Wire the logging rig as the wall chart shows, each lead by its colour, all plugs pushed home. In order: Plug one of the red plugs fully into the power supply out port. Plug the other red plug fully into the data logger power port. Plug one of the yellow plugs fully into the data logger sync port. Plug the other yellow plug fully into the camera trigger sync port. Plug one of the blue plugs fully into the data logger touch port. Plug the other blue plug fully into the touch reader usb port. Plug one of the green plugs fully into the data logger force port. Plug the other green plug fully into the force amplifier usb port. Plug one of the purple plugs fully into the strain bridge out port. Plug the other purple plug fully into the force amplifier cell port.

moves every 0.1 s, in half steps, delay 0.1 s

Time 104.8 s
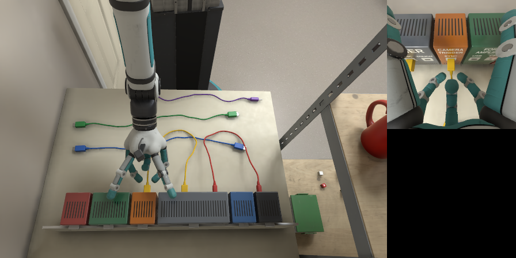C564 R474667296500572430442557558095t500375623i612464629m512517647r513483593l481494647e479523356

R481474533501526502500
R478480530500532500500
R476484531500534500500
R474486529500534500500
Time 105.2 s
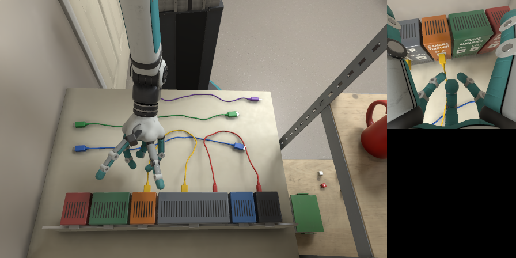C564 R469662303486572432454556569095t500375623i612464629m512517647r513483593l481494647e481517358

R471490528500534500500
R468494525500536500500
R467498521501536502500
R466502519501536502500
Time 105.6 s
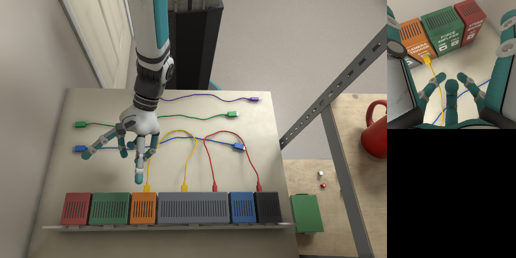C564 R462661309469572438474556578095t500375623i612464629m512517647r513483593l481494647e484514359

R464502518500536500500
R462502518500536500500
R462504518501536502500
R464504518501536502500
